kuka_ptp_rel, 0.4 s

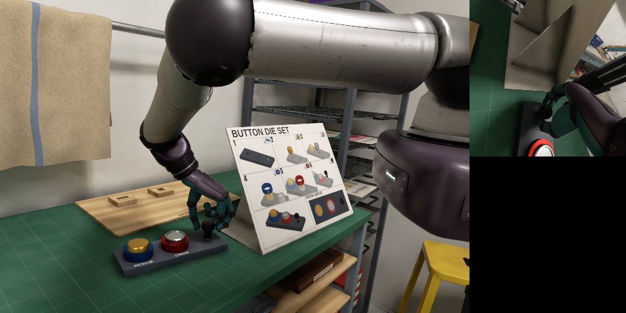R joints -28 90 -64 83 51 77 115, 458 -144 54, 1 1 -100, -92 -39 -1, 33, tips 14 24 124, 24 72 125, 7 72 125, -10 40 65, -21 39 58. Torso joints 863. Base. Camera 267 502 369, 21 -95 -22, -97 -23 7

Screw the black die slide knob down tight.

PTP_REL {A1 -0.25, A2 -0.21, A3 0.04, A4 0.04, A5 -0.67, A6 -0.43, A7 -0.64}
GRIP(23.0)
SET_thumb({thumb_x 0.2, thumb_y 3.1, thumb_z -0.8})
SET_index({index_x 0.1, index_y -1.3, index_z 0.1})
SET_middle({middle_x 0.0, middle_y -0.5, middle_z 0.1})
SET_torso({t1 -1.6})
